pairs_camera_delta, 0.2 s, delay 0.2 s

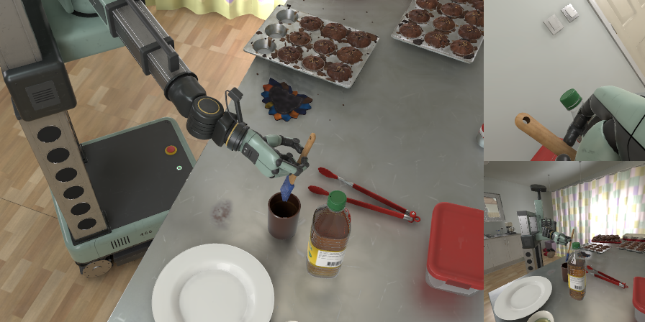R 137 -10 1204, 94 4 33, 19 76 -63, 4, tips 18 33 106, 18 59 107, 6 45 63, -10 43 56. Camera 2045, -1 -61 -79

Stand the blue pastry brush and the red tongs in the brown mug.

position x=-13 y=+16 z=-5 rotation rx=+2.6 ry=+4.4 rz=+0.1 grip=-4 thumb thumb_x=+0 thumb_y=+7 thumb_z=-3 index index_x=+1 index_y=-7 index_z=-3 ring ring_x=+0 ring_y=+0 ring_z=+0
